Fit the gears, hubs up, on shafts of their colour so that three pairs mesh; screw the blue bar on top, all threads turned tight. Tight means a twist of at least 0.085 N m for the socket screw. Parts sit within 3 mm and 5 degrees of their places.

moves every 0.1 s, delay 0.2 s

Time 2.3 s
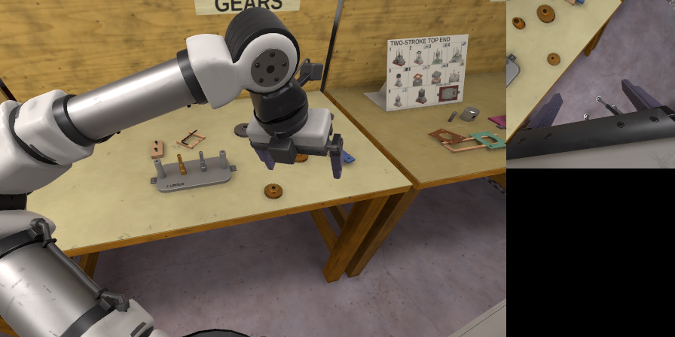C543 R521572327534591522588477458110e419549289

hold
B503497500
B512490500
B524481500
B536472500
B543466500
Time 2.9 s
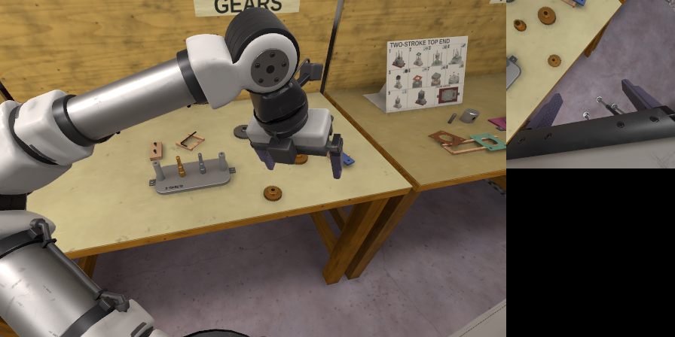C543 R521572327534591522588477458110e420549290

B547463500
B546464500
B541467500
B533473500
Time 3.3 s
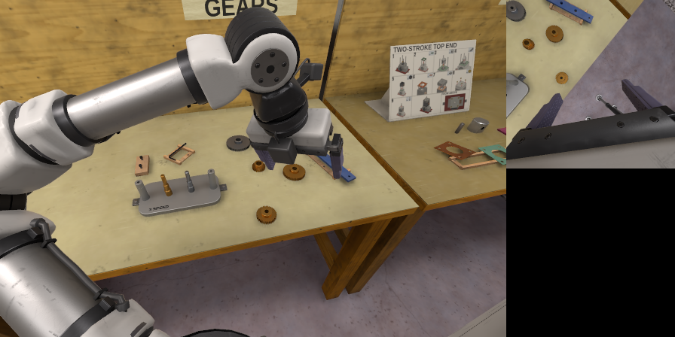C543 R521573327534591522588477458110e419549289

B522482500
B510492500
hold
hold
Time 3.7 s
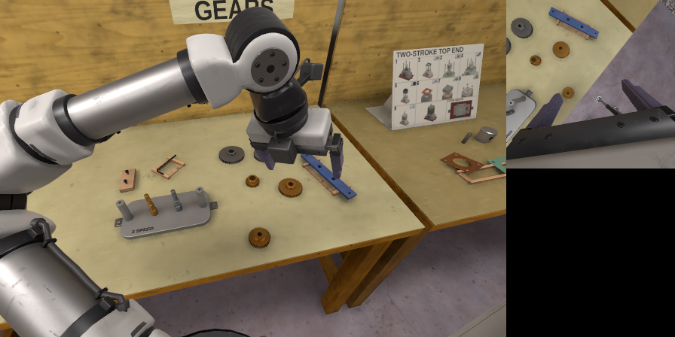C543 R521573327534591522588477458110e419549289

hold
hold
hold
hold
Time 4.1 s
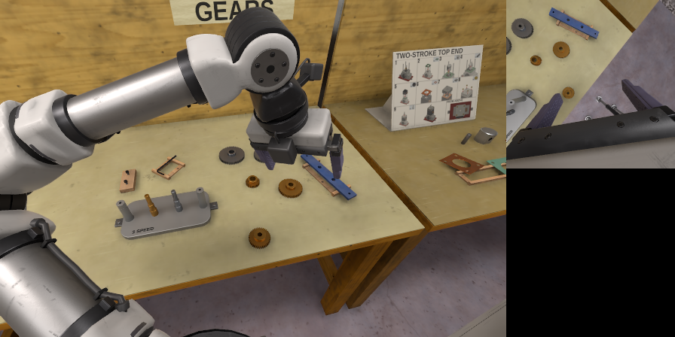C543 R521573327534591522588477458110e419549289

R496506509501498501460
R492514521502496502460
R487522533504494503460
R483527540505492504500
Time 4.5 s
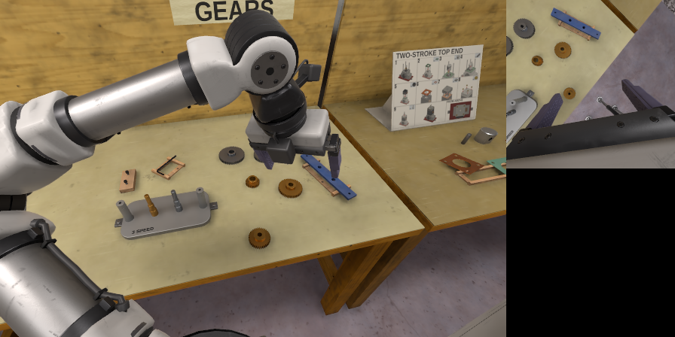C543 R519575331533591524589479460110e419549289

R481530545506490504460
R479531548507490504466
R479531549507490504500
R479532549507490504500e503509509
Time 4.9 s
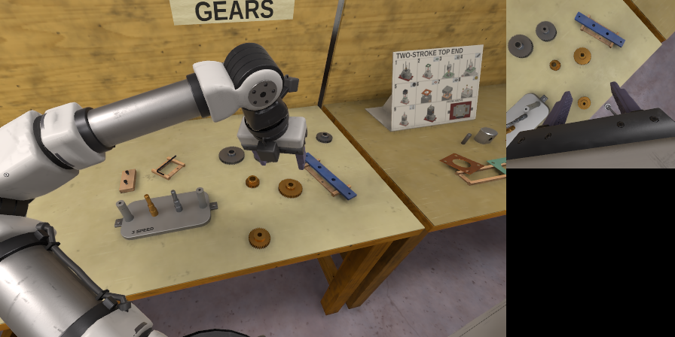C543 R512587349524591534594486470057e419551290

R480533549508490504500
R481535547508490504500
R482537543508490504500
R484538539507491503500
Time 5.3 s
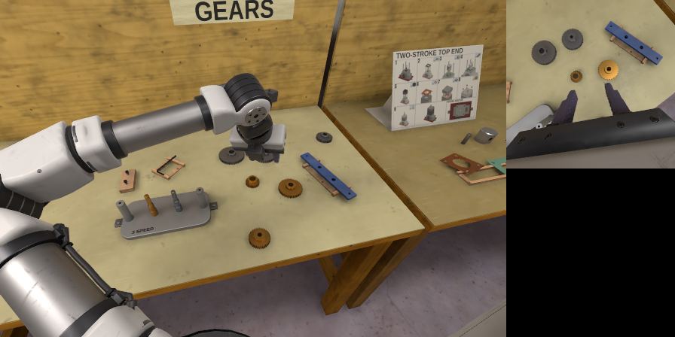C543 R504601368514588545598494483052e420555294

R488537530506492503500
R491534521506493502500
R495527511505495502500
R497519505
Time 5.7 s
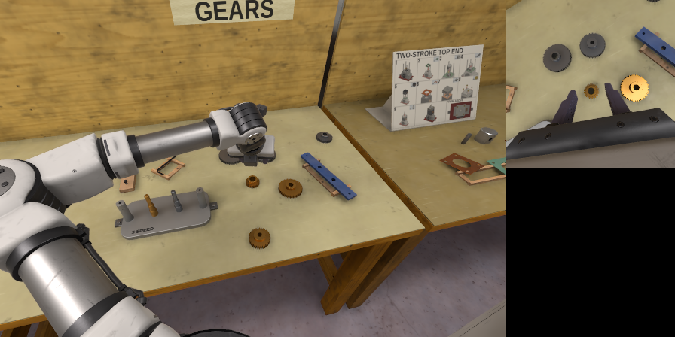C543 R498616381504584554600499494052e422561298

R499510501501499500500
R500504500
hold
hold
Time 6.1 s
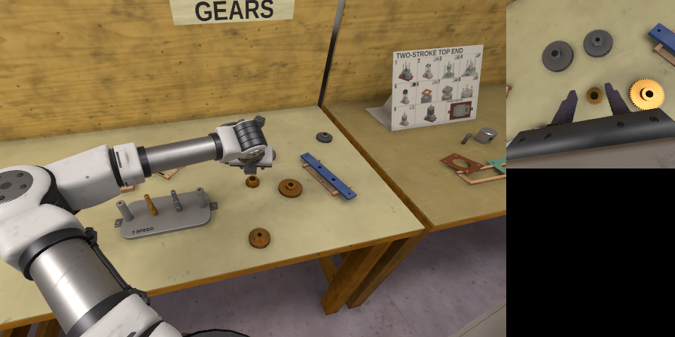C543 R497621382502583556600500496052e422564299

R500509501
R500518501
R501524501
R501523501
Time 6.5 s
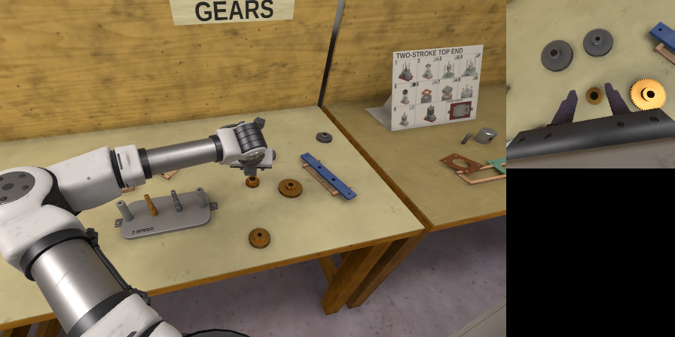C543 R497624383502583556600500496052e422566300

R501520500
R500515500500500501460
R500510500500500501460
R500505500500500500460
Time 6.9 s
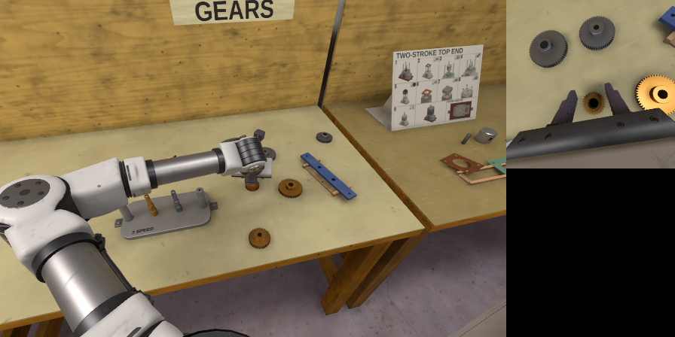C543 R498633383502583556600500496052e422570301

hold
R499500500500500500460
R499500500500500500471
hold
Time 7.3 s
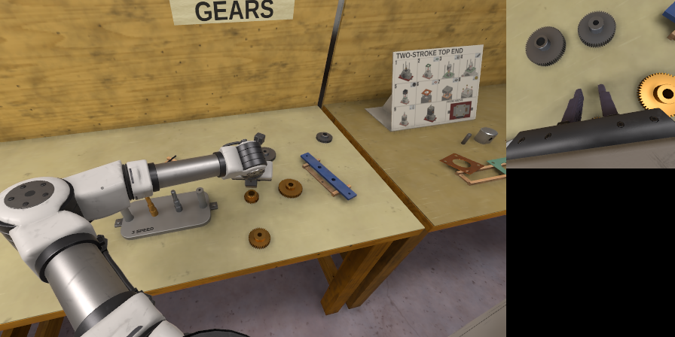C543 R498634383502583556600500496014e422571301

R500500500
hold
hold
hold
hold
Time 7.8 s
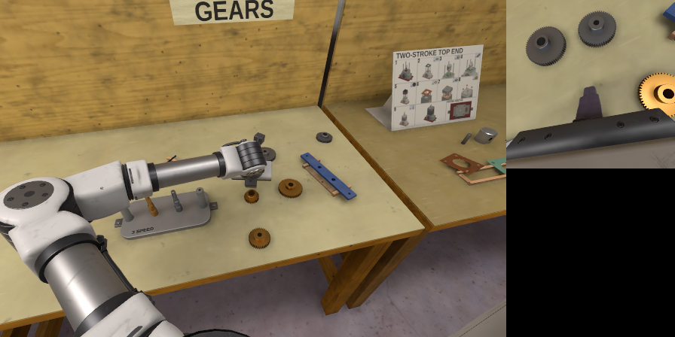C543 R498634383502583556600500496000e422571301

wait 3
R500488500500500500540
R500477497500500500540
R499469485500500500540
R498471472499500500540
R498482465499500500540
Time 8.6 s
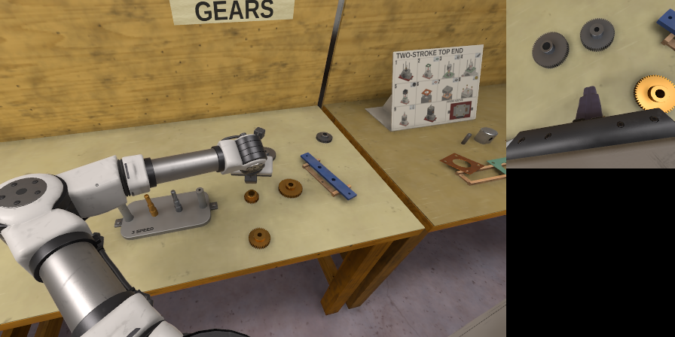C543 R497626380502583556600500496002e421567299

R498495466499500500536
R499507477
R499512490499499500500
R500511498
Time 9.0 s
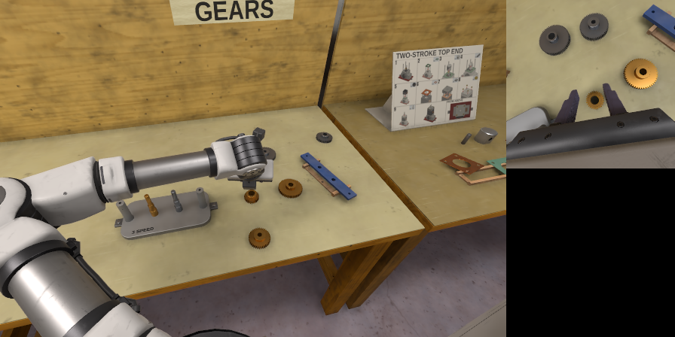C543 R497622368502583555600500496052e417564293

hold
hold
hold
R500509500
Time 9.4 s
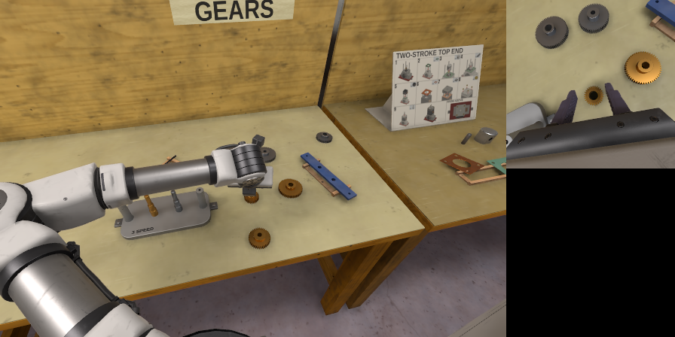C543 R497625367502584554600500497052e417565293

R501518500
R501521501e501509504
R501517501500501500460e500506502
R500511500500501500460
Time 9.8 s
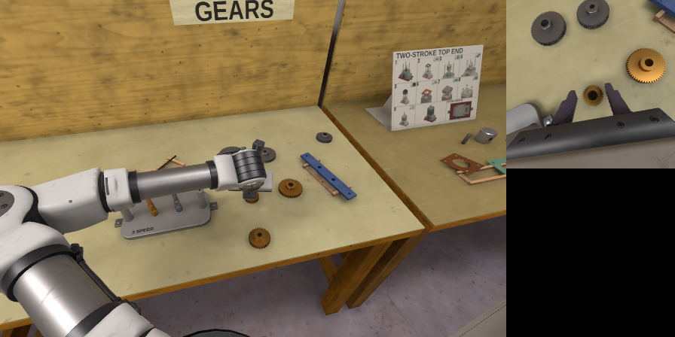C543 R497631367502584554600500497052e417568294

R500506500500500500460
hold
R500500500500500500460
R500500500500500500464
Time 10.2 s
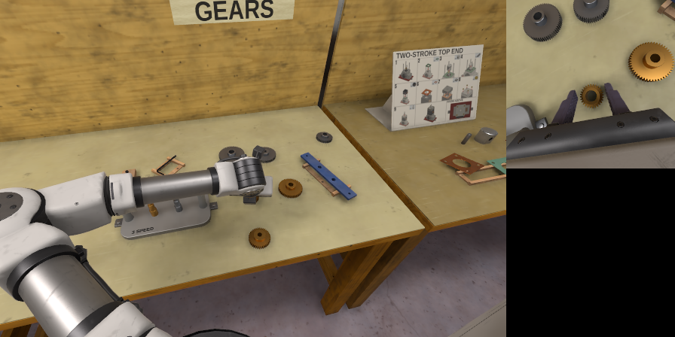C543 R497634368502584554600500497037e417569294

hold
hold
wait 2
R500489500
R498477500500499500500
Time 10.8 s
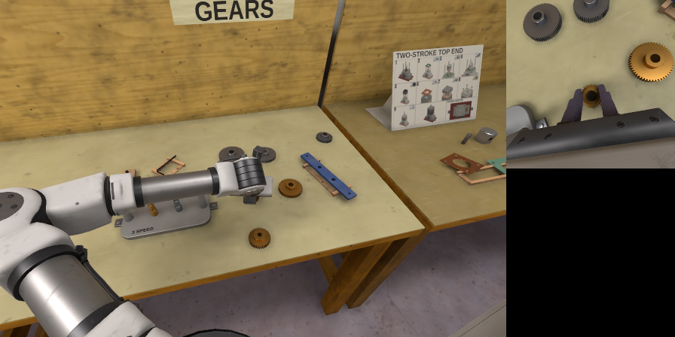C543 R497634367502584554600500497029e417569294

R491465498500496500500
R481460495500492500500
R467463492500489500500
R456469489500488500500
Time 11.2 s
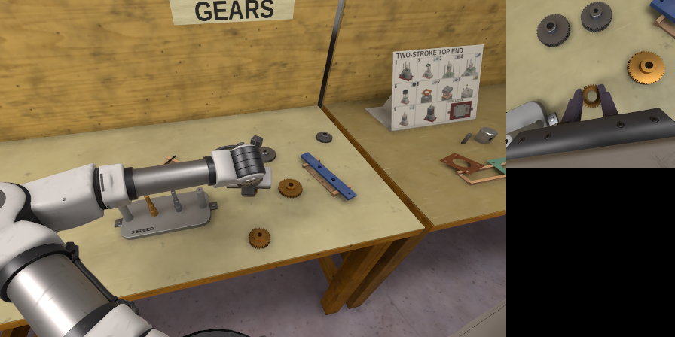C543 R493622367499584554600500502029e416563291

R449477488500487500500
R447481487500487501500
R446485486500487501500
R445487486500488500500
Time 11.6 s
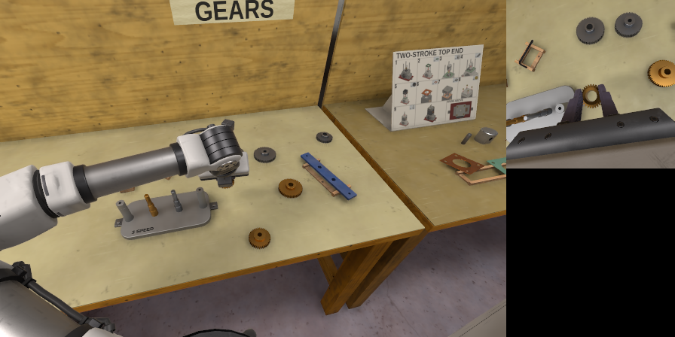C543 R474611362489584553598500520029e410558274

R444489486500488500500
R444490486500488500500
R446491486500488500500
R449492487500488500500
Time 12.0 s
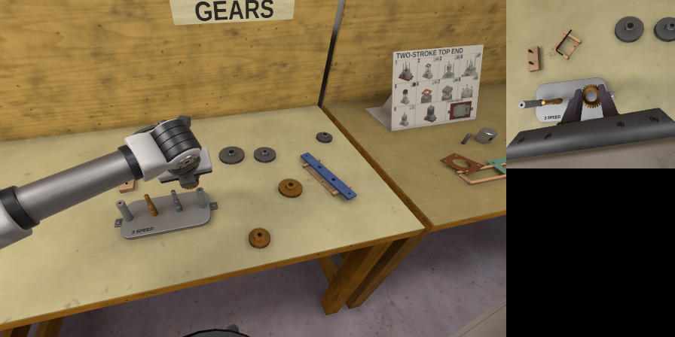C543 R451606355480584551593500536029e405557256

R455495489500489501500
R463499491500492501500
R475504493500494500500
R486507496
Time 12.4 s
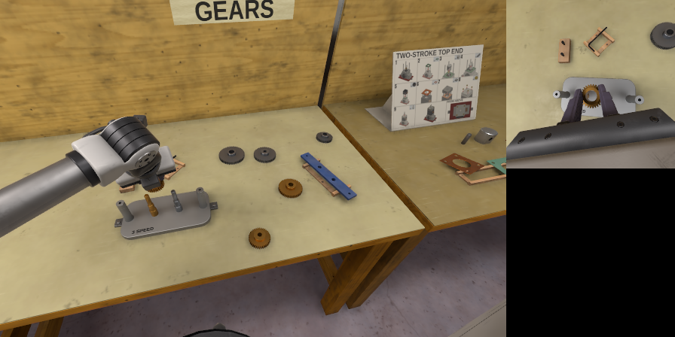C543 R433604350473584547587500550029e405558244

R494505499500498500500
hold
hold
hold
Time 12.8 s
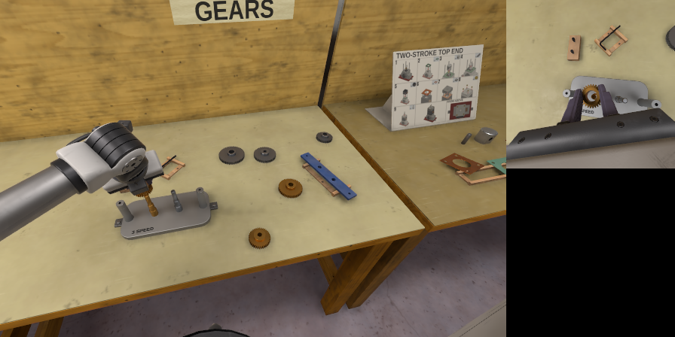C543 R429606349471584546585500553029e404559242

R501503499e501497500
R501507499500499500500
R501508499
R501509500
R501513500
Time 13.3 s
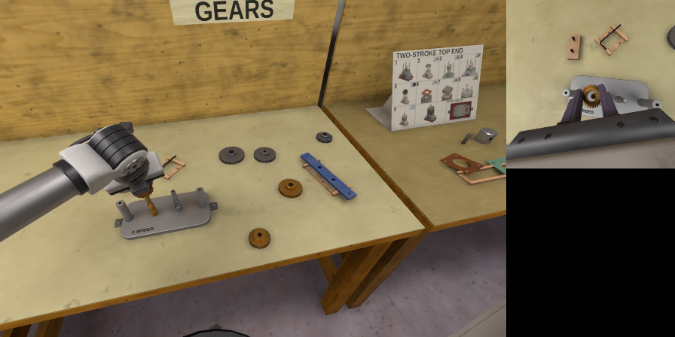C543 R429608349471584546585500553029e404559242

R500518500
R500523500
R500525500
R500525499
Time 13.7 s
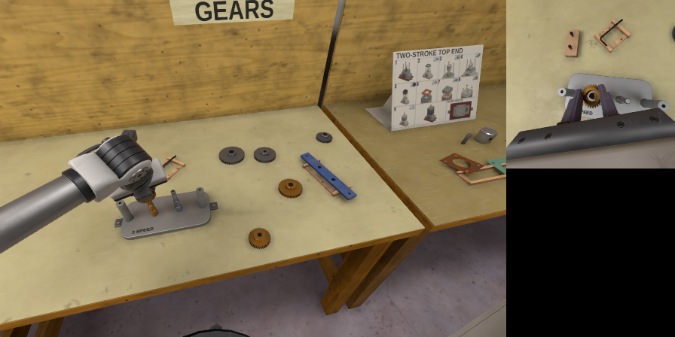C543 R429614349471584546584500553029e404562243

R500522499
R501518499
R501515500
R500512500
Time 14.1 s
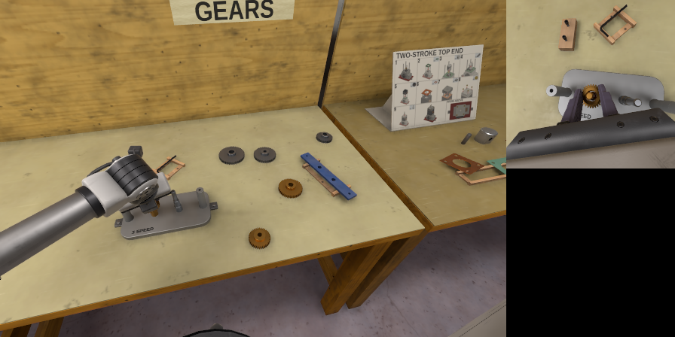C543 R429624349471584546584500553029e403567244

R500511500
R500508500
R500506500500499500517
R500503500
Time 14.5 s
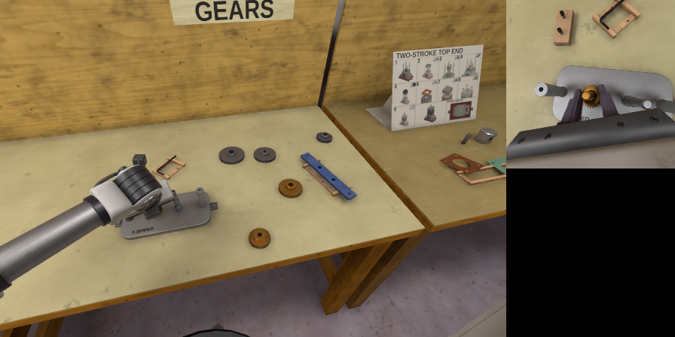C543 R429629349471584546584500554029e403570244

R500502500500500500500
hold
hold
hold
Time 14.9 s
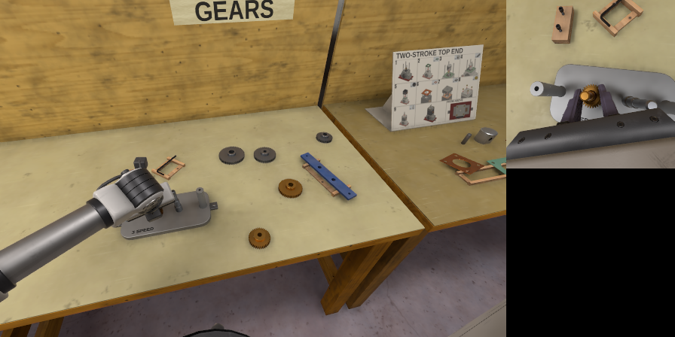C543 R429630349471584546584500554044e402571245

hold
hold
hold
R500489500500500500506
R501477500500501500500
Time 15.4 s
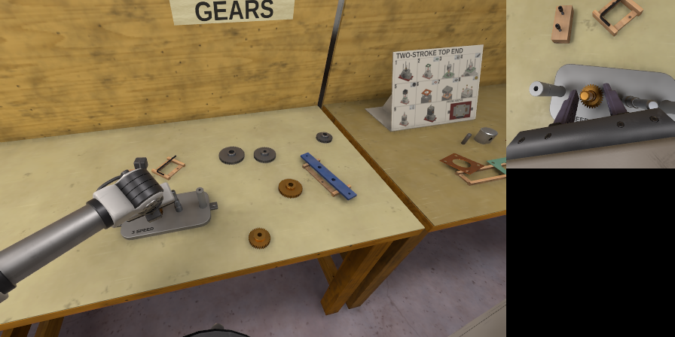C543 R429631349471584546584500554046e403571244

R502464502500504500500
R504457505500506500500
R510456514500507500500
R518462524500507500500
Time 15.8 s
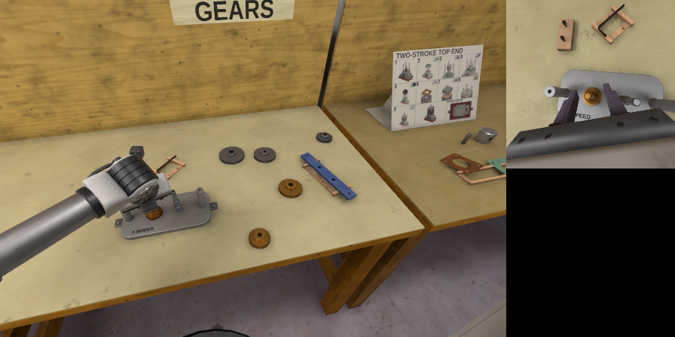C543 R430618350473584547587500550052e403564243

R526480535501508500500
R531498542501508500500
R533508545501508500500
R534510545501508500500
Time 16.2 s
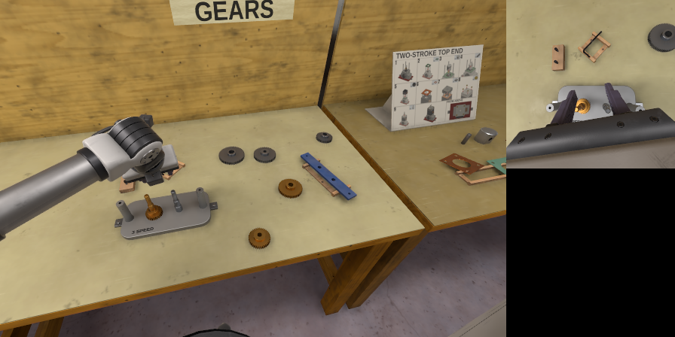C543 R439608363478584550592500540052e405560257

R534509544501508500500
R534509544501508501500e516503548
R534509545501508501500e518504546
R534509545502508500500e519507543
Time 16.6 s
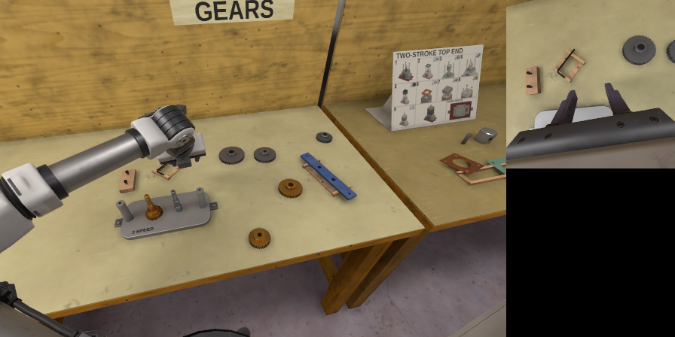C543 R453612382484583553596500530052e410562278

R533509544502507500500
R533509544502507500500
R532509543502508501500
R530511540502507501500
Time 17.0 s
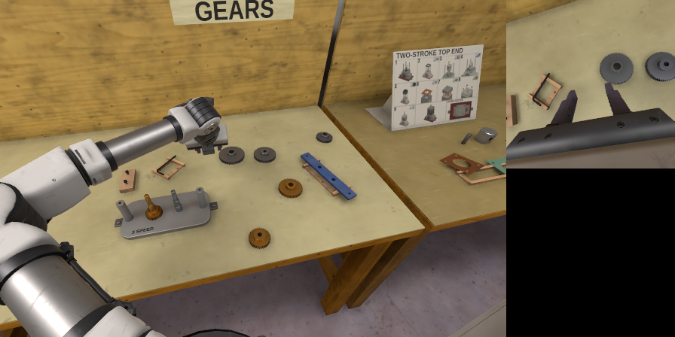C543 R467616400489582556598500519052e419565296

R525513533502506500500
R519516525501505500500
R510517515501504500500
R504515507
